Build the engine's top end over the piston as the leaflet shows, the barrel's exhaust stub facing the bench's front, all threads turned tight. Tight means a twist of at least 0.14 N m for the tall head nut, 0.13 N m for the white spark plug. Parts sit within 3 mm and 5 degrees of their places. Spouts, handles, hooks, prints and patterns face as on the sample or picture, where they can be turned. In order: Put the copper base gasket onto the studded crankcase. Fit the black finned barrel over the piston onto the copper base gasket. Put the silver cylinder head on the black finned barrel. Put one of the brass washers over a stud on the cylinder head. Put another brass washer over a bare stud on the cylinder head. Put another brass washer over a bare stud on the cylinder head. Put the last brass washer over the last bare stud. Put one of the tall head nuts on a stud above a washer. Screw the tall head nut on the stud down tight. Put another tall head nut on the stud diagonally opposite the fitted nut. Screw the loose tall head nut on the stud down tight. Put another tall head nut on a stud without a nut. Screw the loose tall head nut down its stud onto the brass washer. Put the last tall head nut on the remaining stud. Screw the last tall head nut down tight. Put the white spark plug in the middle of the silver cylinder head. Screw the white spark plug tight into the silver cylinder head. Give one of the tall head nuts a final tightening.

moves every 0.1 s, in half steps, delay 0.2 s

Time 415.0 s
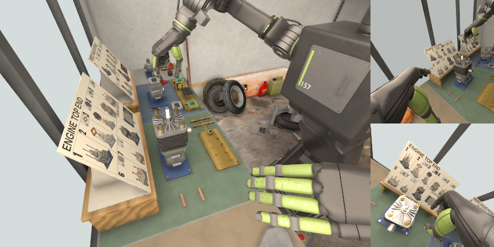C540 R483558386500600500404500474023t515520624i515573626m507544574r490540566l479539560e535515464 L540563288481586547596527490096t507530614i522383619m504382624r486381617l462377585e643548241

hold
hold
hold
hold
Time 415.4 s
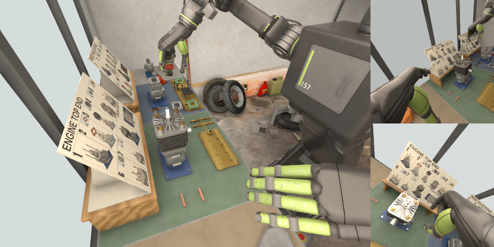C540 R486556388500600500404500474023t515520624i516573626m507544574r490540566l479539560e537515467 L540563287481586547596527490096t507530614i522383619m504382624r486381617l462377585e643548241

hold
hold
hold
hold
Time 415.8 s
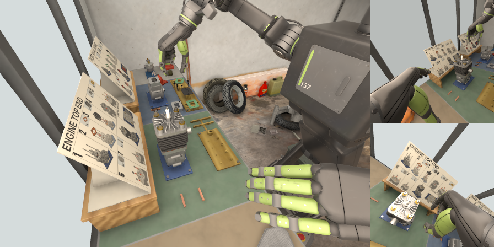C540 R487556388500600500404500474023t515520624i516573626m507544574r490540566l479539560e537515467 L540563288481586547596527490096t507530614i522383619m504382624r486381617l462377585e643548241

hold
hold
hold
hold
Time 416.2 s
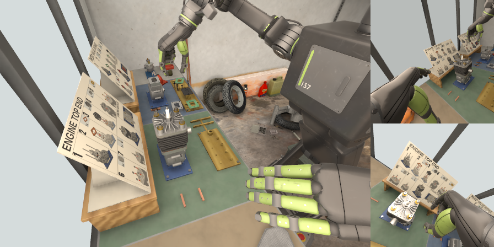C540 R486556388500600501404500474023t515520624i516573626m507544574r490540566l479539560e537515467 L540563288481586547596527490096t507530614i522383619m504382624r486381617l462377585e643548241

done
